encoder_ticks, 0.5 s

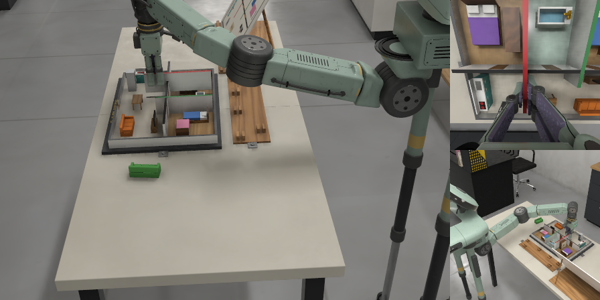R joints -5 103 84 55 82 102 128, 821 -261 74, 0 0 -100, 0 100 0, 5. Torso joints 557. Camera 661 1231 838, -1 -83 -56, -100 4 -3
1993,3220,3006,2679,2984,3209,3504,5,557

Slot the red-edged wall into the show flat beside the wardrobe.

1985,3205,3012,2698,2990,3193,3496,0,557
